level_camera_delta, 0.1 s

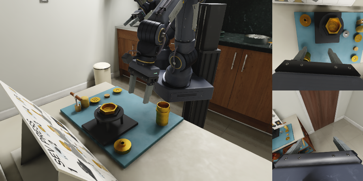R -54 166 1291, -73 57 -37, -39 10 92, 110. L 8 319 566, -17 98 -6, -63 -6 78, 74. Base. Camera 1248, 0 47 88, 100 0 0

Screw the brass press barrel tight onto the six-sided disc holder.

R500501501500500500500 L555498507507479487500 B500500500
